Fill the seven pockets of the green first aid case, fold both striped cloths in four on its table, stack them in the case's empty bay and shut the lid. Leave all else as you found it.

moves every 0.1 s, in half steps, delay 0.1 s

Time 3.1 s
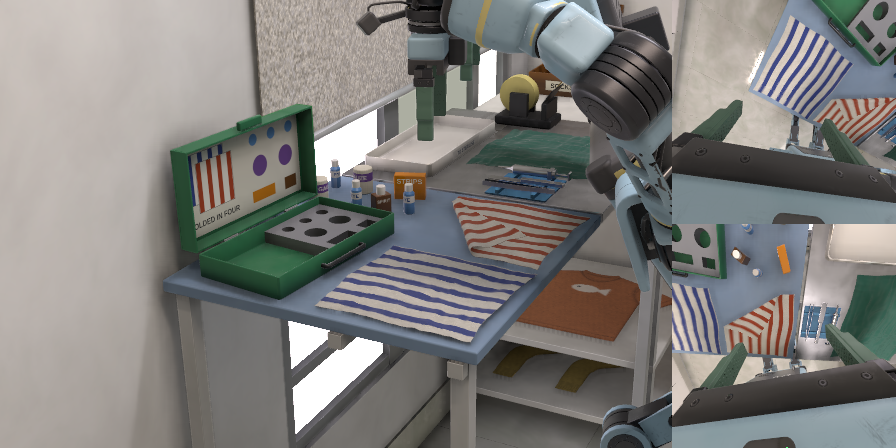C521 R554604684500600500523500597110e596586737 L527598579500600500523500597110e579573531

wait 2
R500502500 L500502500
Re500494504 Le500492496
Re501490506 Le501486493
Re503488507 Le501484493
Re502488508 Le500484491
R498502501e502484508 Le500482491
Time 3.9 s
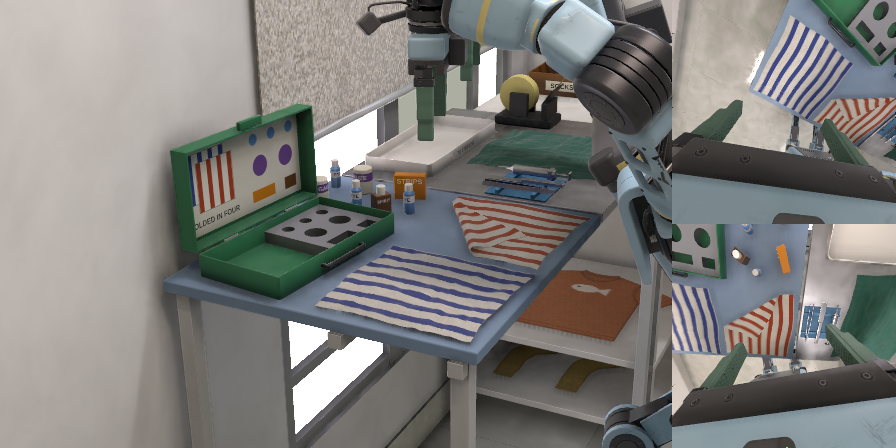C521 R554604684500600500523500597110e597584739 L527598579500600500523500597110e579571530

Re504482509 Le499478489
R500502500e502480510 L500502500e499476489
Re502478510 Le501474488
Re502478510 Le499472489
Re502476510 Le500470491
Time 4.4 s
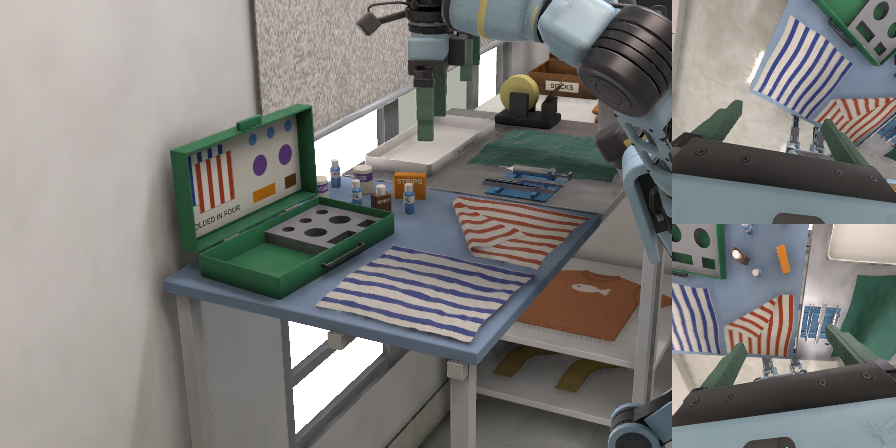C521 R554604684500600500523500597110e597579741 L527598579500600500523500597110e579565527

Re504476509 Le500470491
Re503476507 Le500472491
Re502478508 Le498472492
Re503476507 Le498470492
Re503474507 Le499468494
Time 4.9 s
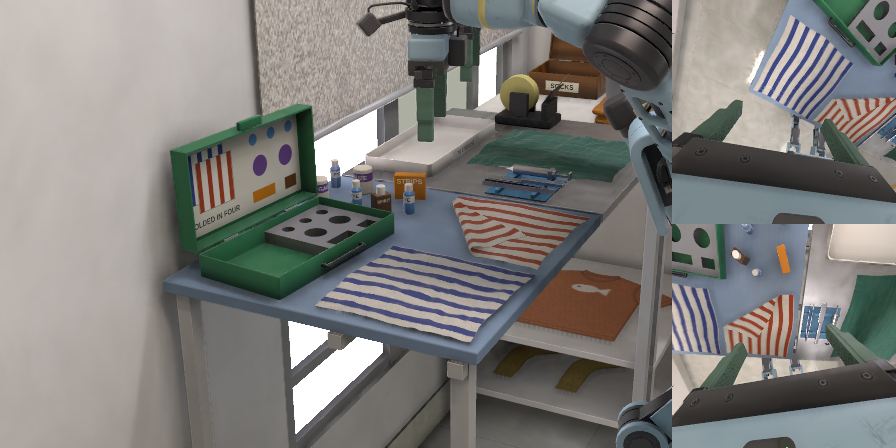C521 R554604684500600500523500597110e598572743 L527598579500600500523500597110e579556524

Re504474505 Le499468494
Re504474505 Le499472494
Re504478503 Le498474496
Re504482503 L500498500e499478498
R502498499e503484501 Le501480497
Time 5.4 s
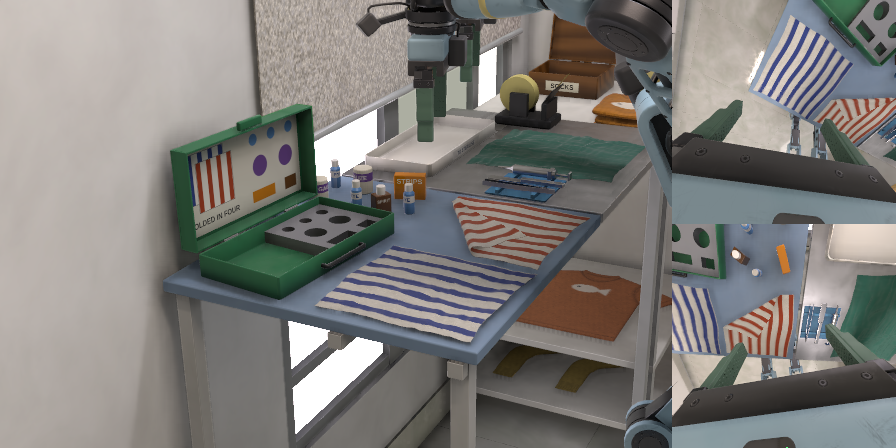C521 R554604684500600500523500597110e599565745 L527598579500600500523500597110e579548523

Re503486501 Le502484499
R500498500 L500498500
R500498500e502494499 Le500494500
hold
hold
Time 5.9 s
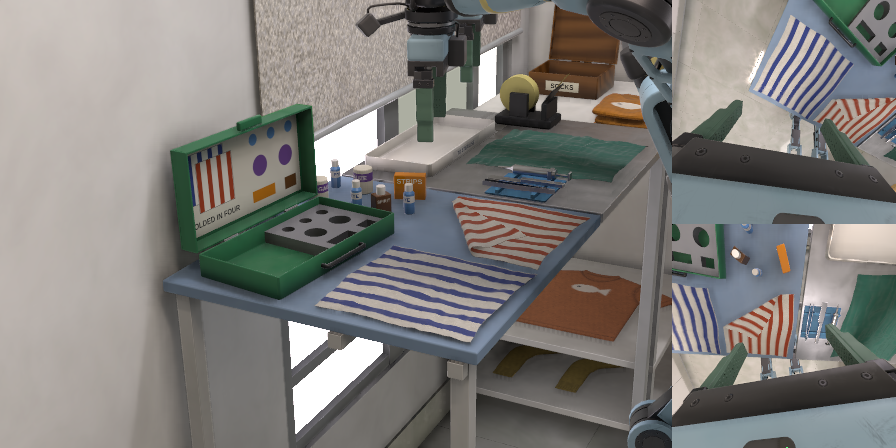C521 R554604684500600500523500597110e600562745 L527598579501600500522500597110e579545523

hold
hold
hold
B501503498
B501509495
B502514491
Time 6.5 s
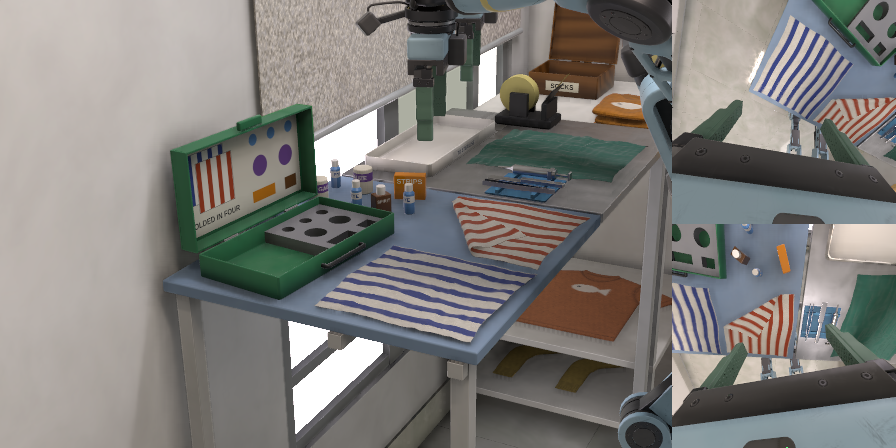C521 R554604684500600499523501597110e600562745 L527598579500600500523500597110e579544522

B504519488
B505524485
B505528482
B506531480
B506533479
